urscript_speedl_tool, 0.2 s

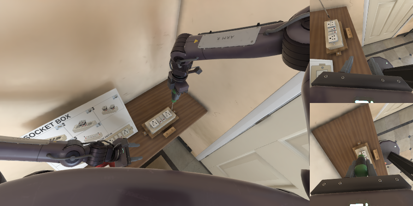R 103 547 408, -1 100 0, 36 0 -93, 29. L -79 659 155, 63 74 21, 27 4 -96, 49. Base. Head 4 57. Camera 770, 0 84 55, 100 0 0

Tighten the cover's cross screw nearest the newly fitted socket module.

speedl(in_tool([-0.001, -0.007, 0.039, 0.00, 0.00, 0.00]), a=5) # right
rq_move(255) # right
speedl(in_tool([0.000, 0.000, 0.000, 0.00, 0.00, 0.00]), a=5) # left
rq_move(140) # left
set_base([0.000, 0.000, 0.00])
set_head([0.00, 0.00])
